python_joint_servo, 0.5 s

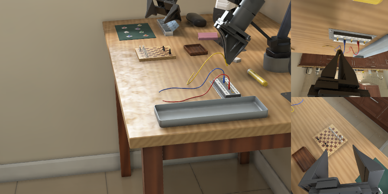R joints -46 -6 131 52 43 77, 325 -353 914, 54 49 -68, 78 -59 19, 75. L joints 71 -11 127 52 125 61, 205 90 876, 60 3 -80, 7 99 8, 7. Camera 704 1378 1336, -17 -91 -38, -98 20 -4
right.servo_j([-0.802, -0.098, 2.294, 0.916, 0.750, 1.346])
right.gripper.move(0.075)
left.servo_j([1.233, -0.190, 2.217, 0.900, 2.189, 1.070])
left.gripper.move(0.007)

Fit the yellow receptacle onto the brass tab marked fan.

left.servo_j([1.273, -0.242, 2.303, 0.828, 2.258, 1.088])
left.gripper.move(0.000)
